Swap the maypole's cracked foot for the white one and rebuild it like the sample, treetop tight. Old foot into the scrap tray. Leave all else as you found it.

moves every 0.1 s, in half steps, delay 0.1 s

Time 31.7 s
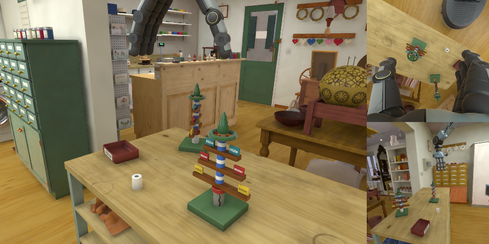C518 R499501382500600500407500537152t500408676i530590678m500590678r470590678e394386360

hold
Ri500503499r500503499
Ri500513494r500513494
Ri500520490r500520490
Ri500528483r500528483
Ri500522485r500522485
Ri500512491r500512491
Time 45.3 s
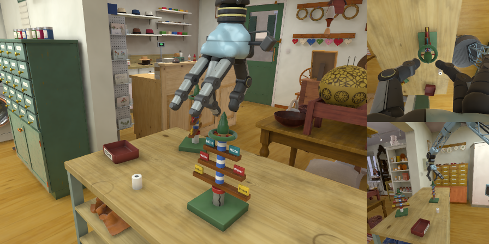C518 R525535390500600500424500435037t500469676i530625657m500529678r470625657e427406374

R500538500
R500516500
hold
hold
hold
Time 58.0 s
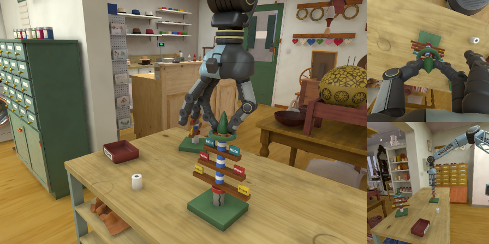C518 R525544390500600500414500551022t500478676i530595676m500523679r470595676e447430317

R500498500500506500500t500499500m500500499
R500500500500526500500t500499500m500500499
R500500500500550500500t500497500m500502500
R500500502500574500500t500495500i500508496m500504500r500508496e491480527
R498500502500590500500i500516491r500516491
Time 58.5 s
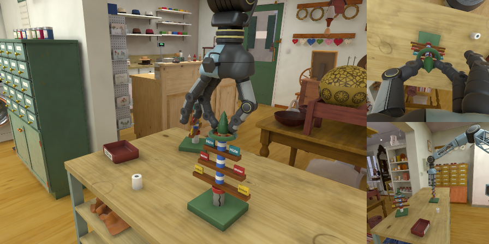C518 R525543390500600500423500564026t500475676i530595676m500525678r470595676e446428319

R498500500500598500500i500517491m500501500r500517490
R500498500500598500500i500516490r500516490e486472538
R500500500500598500500t500499500i500513490r500512491
R500500500500598500500i500511491r500510492e489476537
R498498500498600500500r500508494
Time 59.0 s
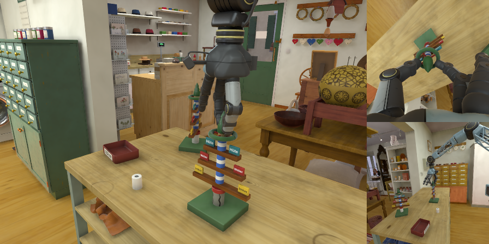C518 R525544390500600500496500600033t500471676i530617663m500528678r470617663e443421329

R498498500498600500500
R500500502500598500500e488482538
R500500500500598500500i500501499
R500500500500598500500
R500498500500600500500e486484538
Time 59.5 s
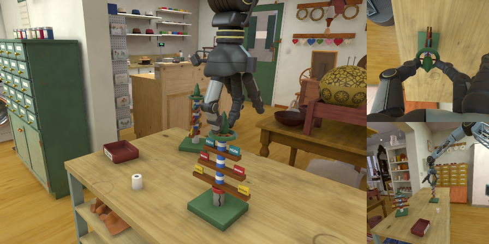C518 R525544390500600500574500567033t500471676i530624657m500527678r470625657e440416339

R500498502500602500500
R498500500500602500500
R498500500498602500500e488486538
R498498502498602500500
R500498500500604500500
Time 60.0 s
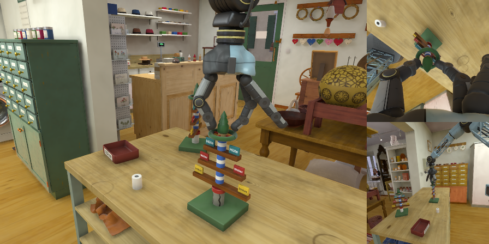C518 R525544390499600500599501484033t500471676i530624657m500527678r470624657e437412349

R500500500500604500500
R500500500498604500500e488492538
R500500500498602500500
R500500500500602500500
R500500502500602500500
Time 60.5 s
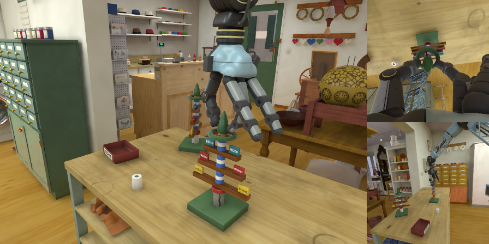C518 R525544390499600500548500412033t500471676i530624657m500527678r470624657e434410359

R500498502498604500500e488496538
R500500500498604500500
R500500498498602500500
R500500500500598500500
R500498502500584500500
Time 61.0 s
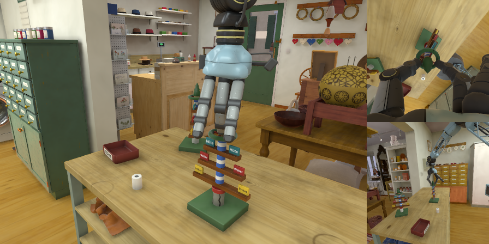C518 R525544390500600501459500409033t500471676i530624657m500527678r470624657e431409370

R498500500498564500500t500503500m500497500
R498500500498532500500t500505500m500494500
Rt500505500
Rt500505500m500494500
Rt500505500m500499500
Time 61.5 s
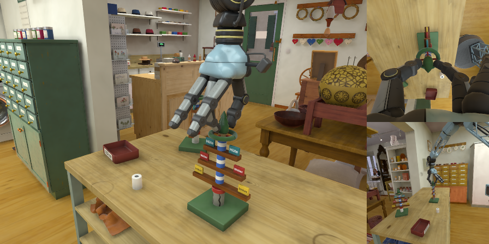C518 R525543390500600500423500436026t500475676i530624657m500524679r470624657e430409376

Rt500504499i500499501m500493498
R500500500t500508497i500495504m500486495r500497503
Rt500513495i500493506m500478491r500492506
Rt500513495i500492506r500490508
R500500500500498500500t500514495i500492506m500478491r500492506e502500490
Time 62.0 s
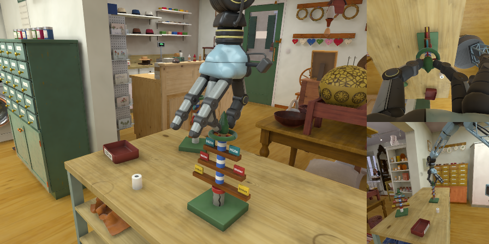C518 R525544390500600500423500436021t500477676i530619661m500522678r470619662e430409376

R500500500500482500500i500492506r500492506
R500498500500456500500i500492505r500492505
R500498500500428500500i500492505r500492505
R500500500500410500500i500492505r500492505
R500500500502400500500i500492505r500492505e510500457
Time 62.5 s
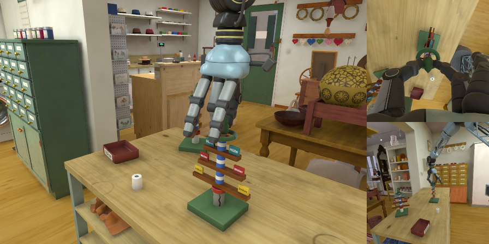C518 R525544390500600500451500413021t500477676i530607669m500521678r470607670e431409372

R500500500502396500500i500492504r500493504
R500500498500396500500i500491504
R500500498500396500500e510504457
R500500500500398500500
R500500498502398500500i500498501r500498501
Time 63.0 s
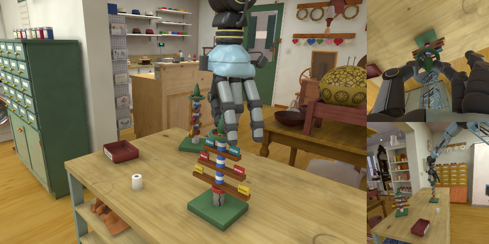C518 R525544390500600500539500408021t500477676i530596675m500521678r470599675e433409362

R500500500500396500500e513506456
R500500500500396500500
R500500498500396500500
R500500498500396500500
R500500498500398500500e513514456
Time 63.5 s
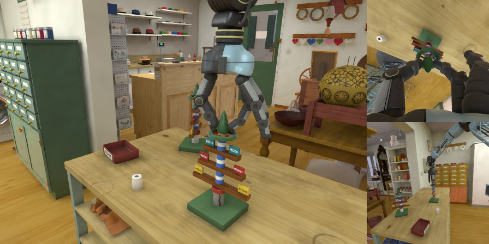C518 R525543390500600500597500474021t500477676i530594676m500521678r470598676e436411352

R500500498502398502500
R500500498502398502500
R500500498500398500500
R500500498500400500500e512518458
R500500498500400500500
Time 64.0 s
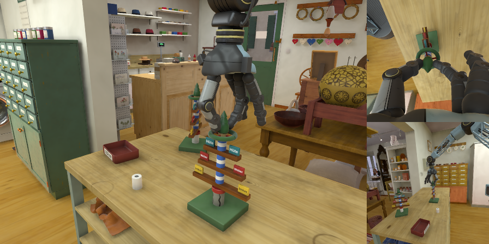C518 R525543390500600500580500560021t500477676i530594676m500521678r470598676e439414341

R502500498500402500500
R500500500500402500500e514522458
R500500500500402500500
R500500498502402500500
R500500498500402500500
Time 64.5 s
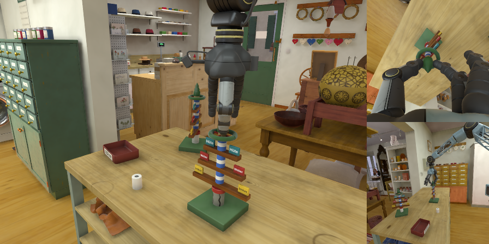C518 R525543390500600500506500600021t500477676i530594676m500521678r470598676e442420331

R500500498500402500500e516530460
R500500498500400502500
R500500500500402502500
R500500500500414500500e512528468
R500500500500432500500t500510496m500483494
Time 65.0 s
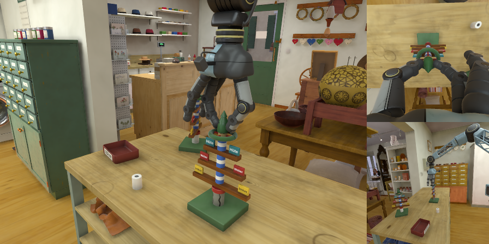C518 R525543390500600500428500569021t500478676i530594676m500522678r470598676e446427321

R500500500500462500500t500503499m500494499
R500500500500488500500t500499500m500501500
hold
R500500500500506500500t500499500
R500500500500528500500t500499500m500500499
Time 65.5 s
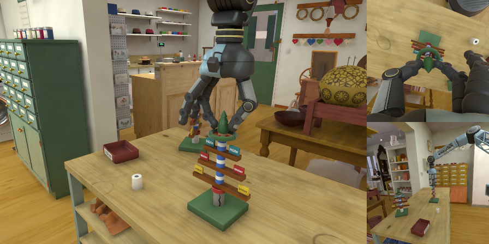C518 R525543390500600500414500551025t500476676i530594676m500524679r470598676e447430317

R500500500500552500500t500496500i500502499m500502500r500502499
R500500502500576500500t500495500i500511495m500504500r500510494e491478527
R500500502500590500500i500516491m500503500r500516490
R498500500500598500500i500520488m500501500r500516490
R498498500500600500500i500518488r500516489e486472538
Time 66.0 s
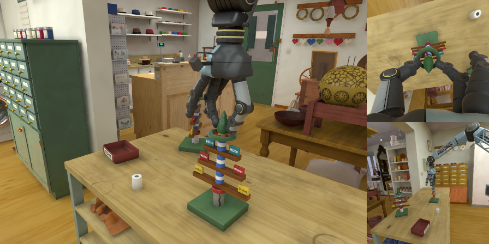C518 R525544390500600500455500590033t500472676i530606670m500528679r470609669e445425323

R498498500500600500500i500514490r500512491
R500498500500598500500i500508494r500508493
R500498500498598500500i500504496e488478538
R500498502498598500500r500502498
R500500500500598500500i500501499r500505496
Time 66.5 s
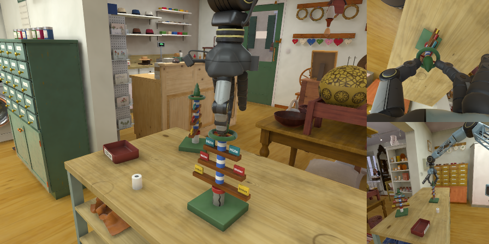C518 R525543390500600499540501592033t500471676i530623658m500527678r470621660e441418333

R500500500500598500500
R498500500500600500500r500503497e489482537
R498500502500600500500
R500498500500602500500
R500498502500602500500e486486540
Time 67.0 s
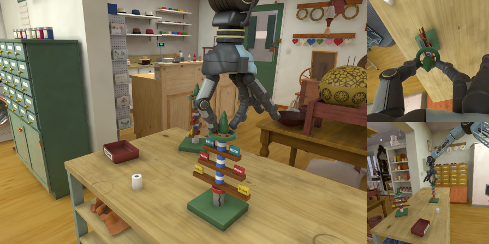C518 R525543390499600500596501527033t500471676i530625657m500527678r470625657e439414343

R500498502498602500500
R498500500498602500500
R500500500498604500500e488490538
R500500500500604500500
R500500498500604500500
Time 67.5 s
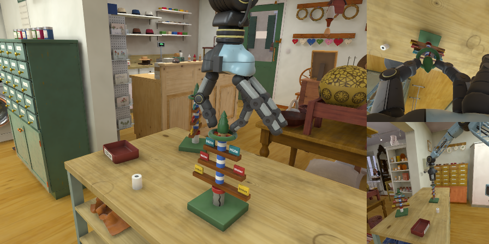C518 R525543390499600500580501440033t500471676i530625657m500527678r470625657e436411354

R500500500500602500500
R497500504498602500500e488494540
R500500500498602500500
R500500498498604500500
R500500500500604500500
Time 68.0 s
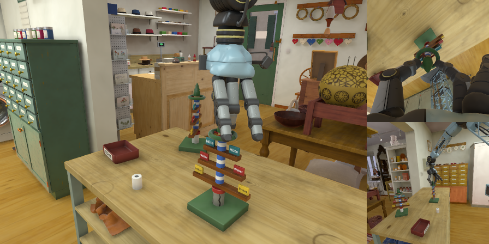C518 R525543390500600501502501400033t500471676i530625657m500527678r470625657e433409363

R500498502498602500500e488498538
R500498500498596500500
R500500500498584500500
R500500502500562500500t500503500m500496500
Rt500505500m500494500
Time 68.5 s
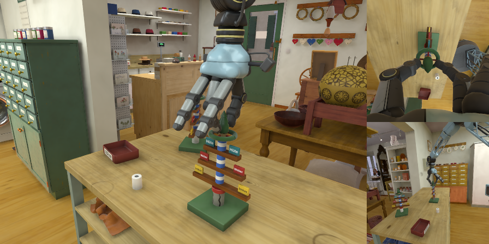C518 R525543390500600500428500431033t500471676i530625657m500527678r470625657e430409373

Rt500505500m500494500
Rt500505500m500498500
Rt500505500
Rt500504498i500499501m500492497r500499501
Rt500508497i500493506m500483494r500493506
Rt500512495m500476491
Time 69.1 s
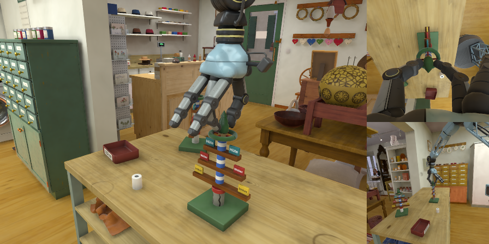C518 R525543390500600500423500436023t500477676i530624657m500524679r470625657e430409375

Ri500492506m500478491r500492506
R500500500500498500500t500513495i500492506r500492506
R500500500500478500500i500492506m500478492r500492506
R500500500500454500500i500492505r500492505
R500500500500428500500i500492505r500492505e506498467
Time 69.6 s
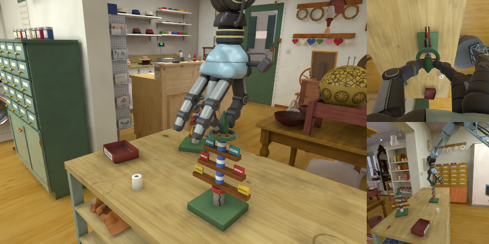C518 R525543390500600500427500432021t500477675i530613666m500521678r470613666e430409374

R500500500500408500500i500492505r500492505
R500500500500398500500i500492505r500492505
R500500500500396500500i500492505r500492505
R500500500502398500500e511502455
R500500498502398500500
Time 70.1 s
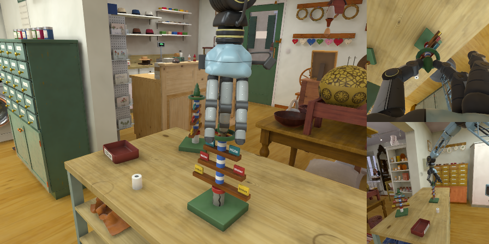C518 R525543390500600500495500400021t500477675i530601674m500521678r470601674e432409366

R500500498502398500500
R500500500500396500500i500500499m500479492e510506457
R500500500500396500500
R500500500500396500500
R500500500502398500500i500497501e512510458
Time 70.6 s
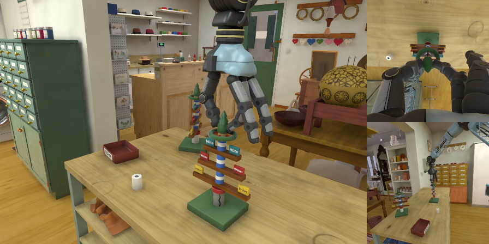C518 R525543390500600500576500435021t500477675i530597675m500521678r470598676e435410355

R500500500502398500500
R500500498502398500500
R500500498500396500500e513514456
R500500498500396500500
R500500498500398500500
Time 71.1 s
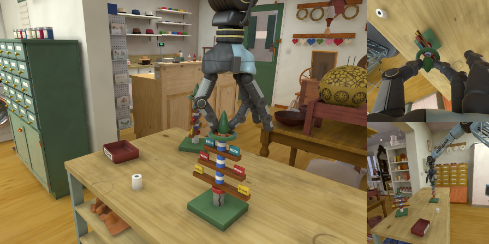C518 R525543390500600500598500520021t500477675i530595676m500521678r470598676e438413345

R500500498500398500500e514518458
R500500498500400500500
R500500498500400500500
R500502500500402500500e514524458
R500502498500402500500
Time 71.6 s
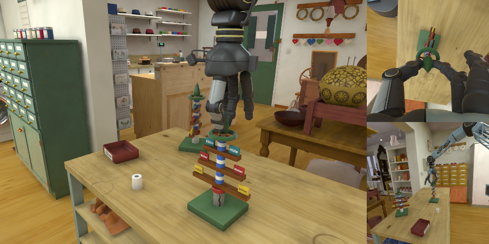C518 R525543390500600500545500589021t500477675i530595676m500521678r470598676e441417335

R500502498500410502500
R500500500500422502500
R500498500500448500500
R500496498
R500494500500496500500
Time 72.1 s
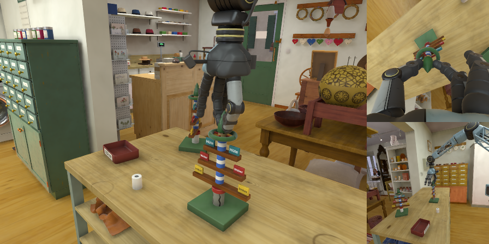C518 R525543390500600500476500597020t500477675i530595676m500521678r470598676e444422327

hold
hold
R500496500e501502494
R500484500500500500500
R500470498
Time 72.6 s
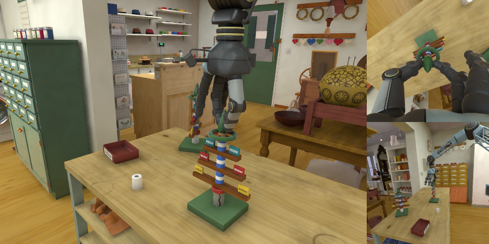C518 R525542390500600500474500597020t500477675i530595676m500521678r470598676e443422326

R506454501
R516452503
R540476506500506500500
R562508506500512500500
R568542507500522500500
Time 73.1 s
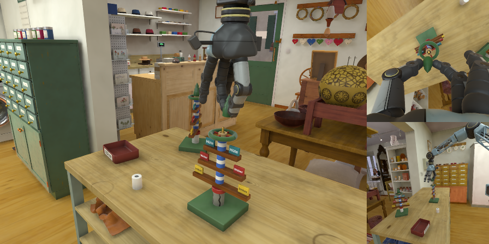C518 R529533390500600500475500597020t500477675i530595676m500521678r470598676e443421327

R560560506500532500500e548556524
R546570505500536500500e542554523
R540574506498538498500e538548524
R536574505498538498500
R534572505500538498500
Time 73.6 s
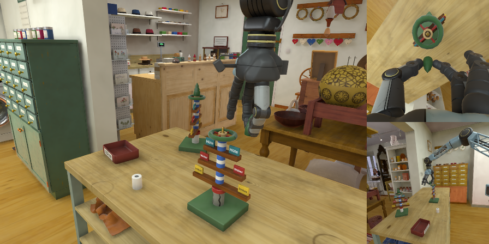C518 R543547392499600500501500600020t500477675i530595676m500521678r470598676e454434333

R536572503500538498500
R536572503500538498500
R536572505500538498500
R536572503500538498500
R534572505500538498500e530558526
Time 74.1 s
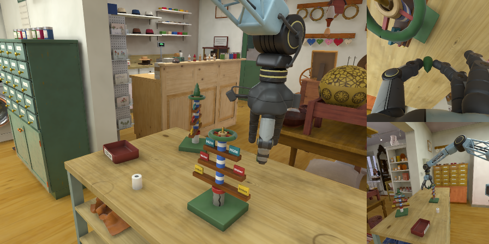C518 R552566393499600500534500594020t500477675i530595676m500521678r470598676e462447340

R536574505498538498500e528562526
R536572505498538498500
R534572503500536498500
R528572503500530498500
R520570500500522498500
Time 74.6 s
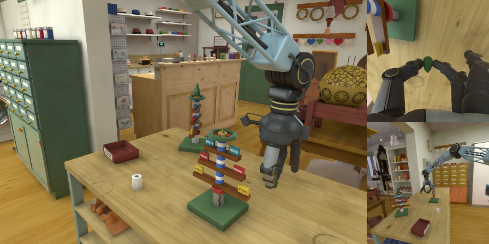C518 R561584394499600500563501578020t500477675i530595676m500521678r470598676e469463347

R510554502
R502536500
R500514500500500498500
R498506500500500500500
hold
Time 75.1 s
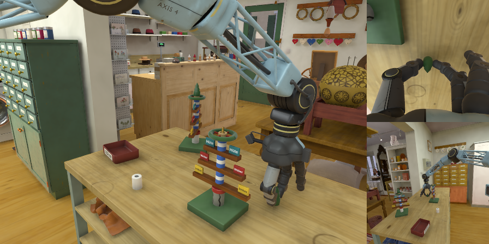C518 R564596394500600500570500571020t500477675i530595676m500521678r470598676e472472351

hold
hold
R500504500
R500512500
R500516502
R500514502
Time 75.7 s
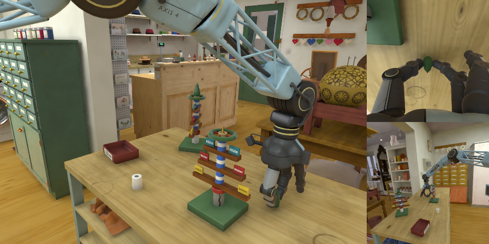C518 R564598394500600500570500571020t500477675i530595676m500521678r470598676e472473351

hold
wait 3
R500500500
R500502500
R500504500
R498504500
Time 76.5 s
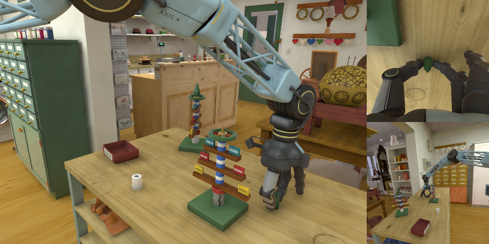C518 R564600394500600500570500571020t500477675i530595676m500521678r470598676e473474351

R498498500
hold
R500500500
hold
hold
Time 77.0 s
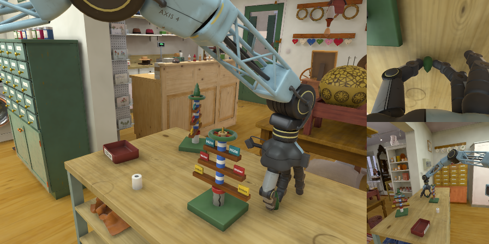C518 R564600394500600500570500571020t500477675i530595676m500521678r470598676e473474351

hold
Rt500506498m500489496
Rt500500499m500499500
Rt500499500m500501500
hold
Rt500499500m500501500
hold
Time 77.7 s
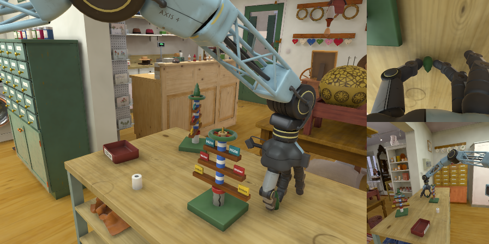C518 R564600394500600500570500571024t500475675i530595676m500523679r470598676e473474351

Rt500495500i500502499m500505500r500502499
Rt500492500i500515492m500508499r500514492
Rt500494500i500517491m500506499r500515491
Rt500497500i500516490m500502499r500513491
Ri500515489r500509493
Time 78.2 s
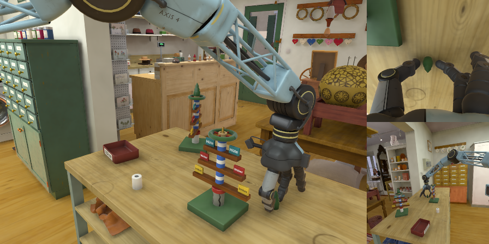C518 R564600394500600500570500571038t500469676i530609669m500530678r470610668e473474351

Ri500513490r500511491
R500490500t500496500m500504500r500510492
R500474500t500492500i500505496m500508500r500507494
R498444500t500489500m500511500
R498414500t500488500m500512500
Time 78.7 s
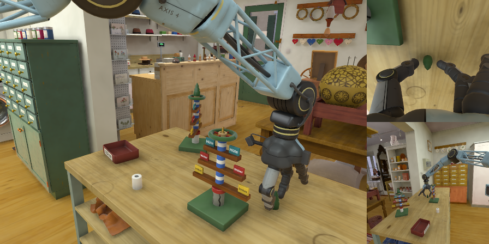C518 R564597394500600500570500571047t500464676i530623658m500534678r470623658e472473351

R498392500t500488500i500501499m500512500r500501499
R500382500t500488500m500512500e479436492
R498382500t500491500e478440490
R498382500e477442491
R488384500e471436492
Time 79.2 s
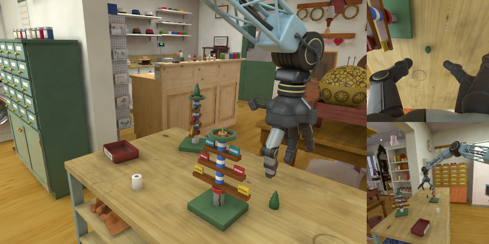C518 R564569394500600500570500571078t500449676i530624657m500550678r470624657e467457349

R474384499e464426487
R450396494
R431408491500500500500
R410430491
R396450490502500500500
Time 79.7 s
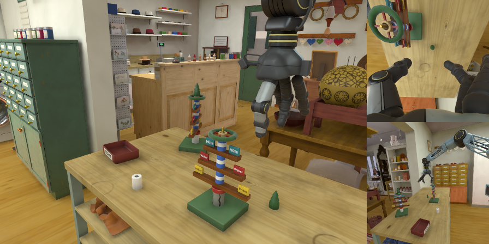C518 R553543393501600500570499571081t500447676i530625657m500551678r470624657e457437345

R388474488502500500500e429414466
R390496487502500500500e435430469
R408522490e455454479
R438548494e484484489
R468558498
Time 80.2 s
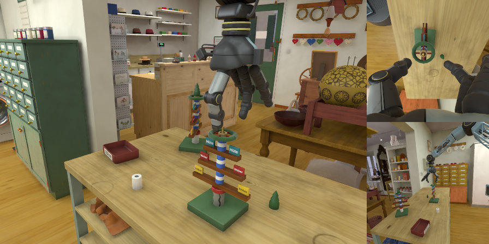C518 R527541390502600501570498571081t500447676i530625657m500551678r470624657e440416338

R488550498
R496528501
hold
R500502500
hold
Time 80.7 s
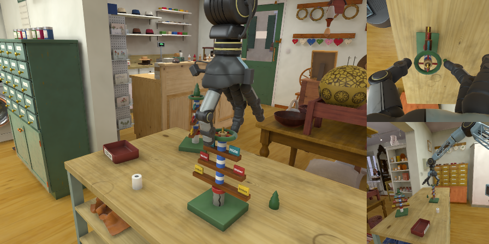C518 R525549390501600501570498571081t500447676i530625657m500551678r470624657e441417338

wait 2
R498500502t500502500m500498500
Rt500505500m500495500
hold
Rt500505500m500495500
Rt500505500m500495500
